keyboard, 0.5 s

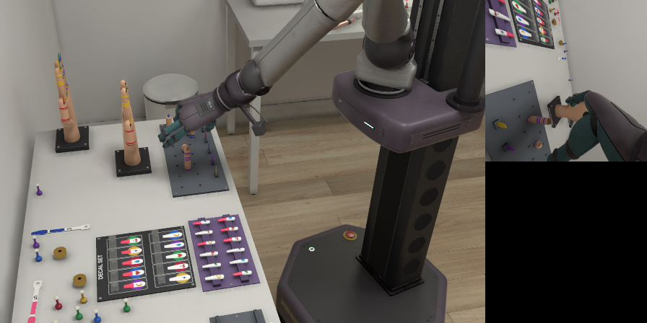R -122 756 1156, -35 79 50, -84 -2 -55, 96, tips 15 -12 123, 23 105 124, 6 106 125, -10 40 65, -22 39 59. Base. Camera 1629, 1 58 81, 100 -1 0

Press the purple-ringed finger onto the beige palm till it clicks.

> a2 r2 w1 k19 e31 l4
